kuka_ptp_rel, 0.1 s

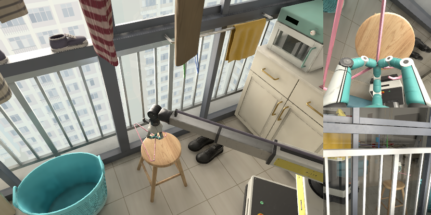R joints 5 247 247 0 -90 130, 983 -77 596, 1 0 -100, -71 -71 -1, 3, tips 0 -10 132, 8 5 132, -8 5 132. Torso joints 362. Camera 640 721 1768, 24 -65 -72, -94 -35 0

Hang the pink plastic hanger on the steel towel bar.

GRIP(0.0)
SET_torso({t1 10.0})
